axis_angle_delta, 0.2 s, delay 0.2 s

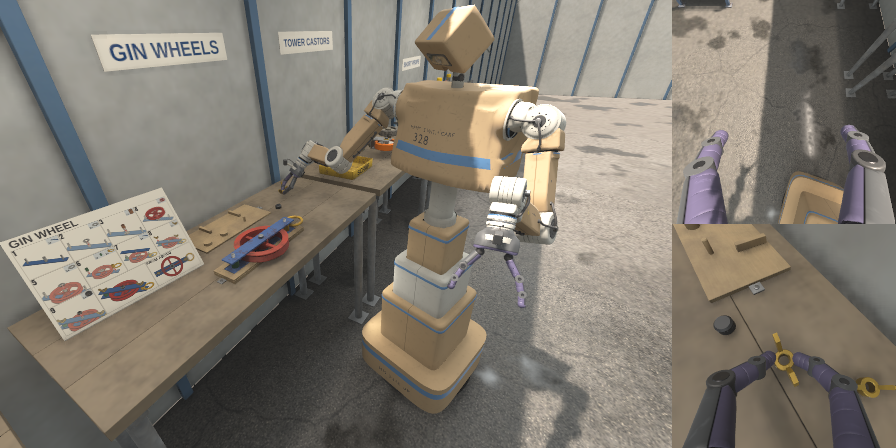R 291 -696 32, 61 -21 -76, -32 -95 0, 17, tips 0 -17 146, 0 17 146. L 462 373 164, 51 19 -84, 34 -94 -1, 126, tips 0 75 146, 0 -74 147. Base. Camera 1070 548 678, -58 -64 -51, -73 68 -4

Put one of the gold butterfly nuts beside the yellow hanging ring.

right position: 1.2 3.1 6.9; rotation: -0.20 -0.07 -0.98 1.4; gripper: 0.2; thumb: 0.0 1.2 -0.5; index: 0.0 -1.7 -0.7
left position: 0.0 0.0 0.0; index: 0.0 0.0 0.0
base: 0.0 0.0 0.0
